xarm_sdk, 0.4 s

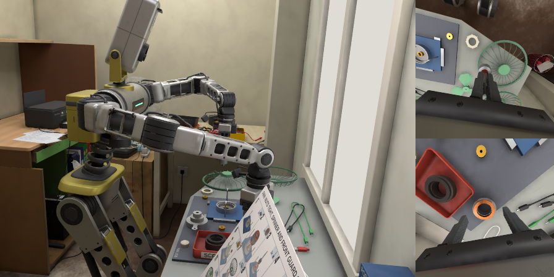R 549 -248 79, 0 0 -100, 46 89 0, 78. L 404 195 165, 0 0 -100, -5 100 0, 8. Base. Camera 544 -1234 579, -14 96 -25, 99 16 4
right.set_servo_cartesian([548.8, -248.2, 79.1, -179.9, 0.1, 152.8])
right.set_gripper_position(605)
left.set_servo_cartesian([404.2, 195.3, 165.0, -179.9, 0.0, -177.1])
left.set_gripper_position(64)
base.move(0.0, 0.0, 0.0)

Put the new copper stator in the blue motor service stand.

right.set_servo_cartesian([548.7, -248.5, 43.2, -179.8, 0.1, 152.8])
right.set_gripper_position(759)
left.set_servo_cartesian([404.3, 195.2, 165.5, -179.9, 0.0, -177.1])
left.set_gripper_position(0)
